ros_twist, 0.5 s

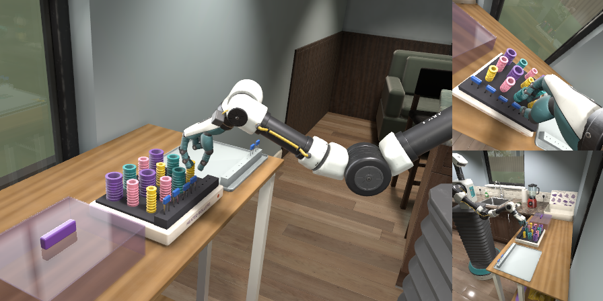R 645 -279 142, 4 1 -100, 95 -31 4, 16, tips 15 32 124, 24 62 125, 7 64 126, -10 42 56, -22 41 51. Base. Camera 492 659 601, 8 -91 -40, -99 -12 7

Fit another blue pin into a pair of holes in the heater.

twist: {linear: {x: -0.076, y: -0.196, z: 0.011}, angular: {x: 0.00, y: 0.02, z: -0.02}}
gripper: {position: 0.020}
thumb: {thumb_x: 0.000, thumb_y: -0.006, thumb_z: 0.000}
index: {index_x: 0.000, index_y: 0.004, index_z: 0.000}
middle: {middle_x: -0.002, middle_y: 0.003, middle_z: 0.000}
ring: {ring_x: 0.000, ring_y: -0.003, ring_z: 0.012}
little: {little_x: 0.002, little_y: -0.005, little_z: 0.013}
cmd_vel: {linear: {x: 0.000, y: 0.000}, angular: {z: 0.000}}
